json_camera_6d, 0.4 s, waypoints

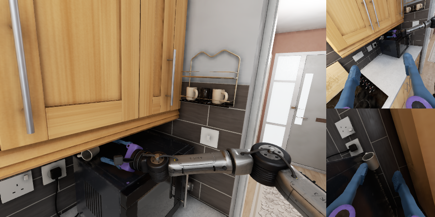R -198 156 561, -88 -13 45, 31 -88 37, 60. L -205 155 -218, -13 -1 99, 99 2 13, 100. Camera 332, 5 -98 -20
{"right": {"position": [-0.198, 0.156, 0.561], "rotation": [-0.348, -0.466, -0.813, 0.314, -0.876, 0.367], "gripper": 0.060}, "left": {"position": [-0.205, 0.155, -0.218], "rotation": [0.023, -1.000, -0.007, 0.991, 0.022, 0.132], "gripper": 0.100}}

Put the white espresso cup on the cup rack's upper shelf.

{"right": {"position": [-0.208, 0.156, 0.563], "rotation": [-0.352, -0.434, -0.829, 0.304, -0.891, 0.337], "gripper": 0.060}, "left": {"position": [-0.204, 0.155, -0.218], "rotation": [0.023, -1.000, -0.008, 0.991, 0.022, 0.132], "gripper": 0.100}}
